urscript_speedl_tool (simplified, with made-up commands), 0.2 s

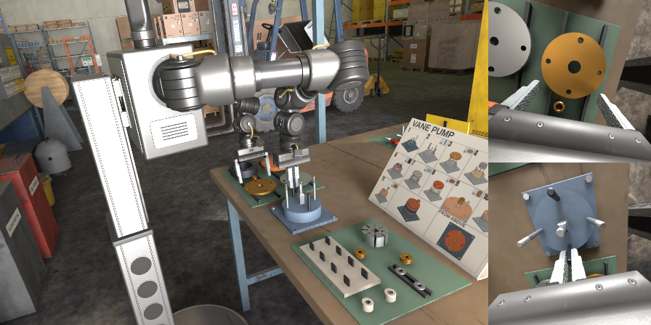R 111 483 996, 1 100 0, -93 1 -35, 8. L -16 534 1198, 9 97 -23, -93 0 -36, 110. Base. Camera 575, -4 37 93, 99 11 0

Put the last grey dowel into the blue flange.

right: speedl(in_tool([0.003, 0.001, 0.037, 0.00, 0.00, 0.00]), a=5)
right: rq_move(254)
left: speedl(in_tool([0.000, 0.000, 0.000, 0.00, 0.00, 0.00]), a=5)
left: rq_move(0)
set_base([0.000, 0.000, 0.00])
